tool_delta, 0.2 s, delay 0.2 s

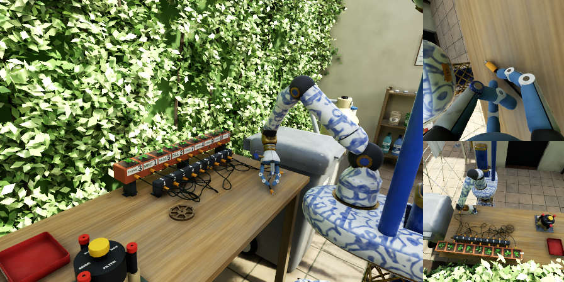R 300 563 1093, 1 81 -59, -1 59 81, 24, tips 0 29 102, 13 8 146, -14 8 146. Base. Camera 602, 1 32 95, 100 -4 0

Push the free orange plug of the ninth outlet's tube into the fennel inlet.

R501502527497500500501t500500500i500500500m500500500 B500500500
